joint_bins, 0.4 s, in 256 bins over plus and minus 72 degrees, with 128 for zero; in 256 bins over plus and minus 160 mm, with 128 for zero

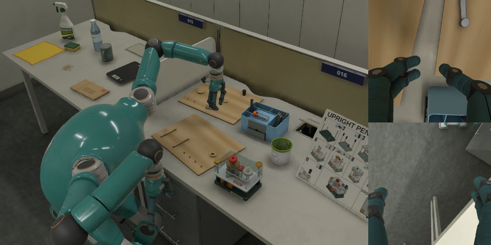R joints 136 101 -67 132 125 -102 -23, 343 -265 225, 0 0 -100, 0 100 0, 126, tips 0 -75 146, 12 74 147, -12 74 147. L joints 117 130 -88 116 -75 84 80, 354 509 104, 1 0 -100, 38 93 0, 28, tips 0 23 146, 12 -22 146, -12 -22 147. Torso joints 318. Base. Camera 731 -1062 1196, -27 76 -59, 96 28 -7

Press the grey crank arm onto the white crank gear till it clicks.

128 128 128 128 128 128 128 255 128 128 128 128 128 128 128 128 128 125 134 119 117 126 122 159 57 128 128 128 128 128 128 128 128 128 128 128 128 128
